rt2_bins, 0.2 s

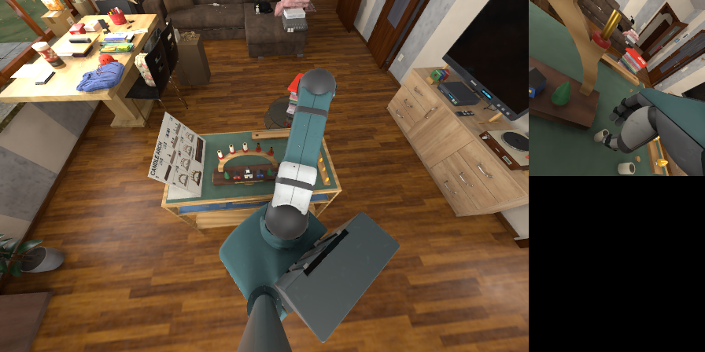R 288 -291 859, 0 0 -100, 58 -81 0, 27, tips 15 26 125, 24 68 125, 7 68 125. Base. Camera -9 131 1709, 38 -31 -87, -63 -77 0

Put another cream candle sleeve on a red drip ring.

0 124 125 121 128 128 126 184 128 128 128 128 128 128 128 128 128 128 128 128
